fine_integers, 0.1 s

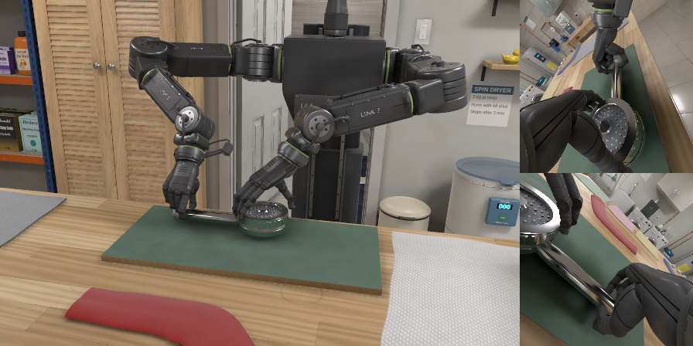R 538 -277 20, 0 0 -100, 100 -5 0, 12, tips 14 22 91, 15 54 92, 6 38 53, -9 36 47, -18 35 43. L 543 -110 53, 0 3 -100, -45 89 2, 81, tips 13 17 99, 19 -100 97, 3 -100 98, -11 -99 97, -23 -95 80. Camera 1423 20 446, -93 -15 -33, -17 99 2
53752,-27737,2013,22725,21691,16,1208,1401,2153,9130,1498,5442,9190,552,3799,5287,-892,3622,4732,-1832,3473,4276,54252,-11034,5250,-7272,30508,411,8060,1262,1706,9932,1861,-9985,9693,257,-10016,9841,-1109,-9915,9661,-2343,-9499,8005

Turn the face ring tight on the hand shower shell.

53798,-27775,1916,22742,21668,23,0,1534,3753,8305,1778,3661,8139,554,3762,5308,-909,3644,4723,-1790,3437,4299,54211,-11497,5397,-16043,27044,110,8060,1184,2094,9782,1762,-9989,9804,254,-10045,9859,-1112,-10060,9549,-2345,-9747,7796
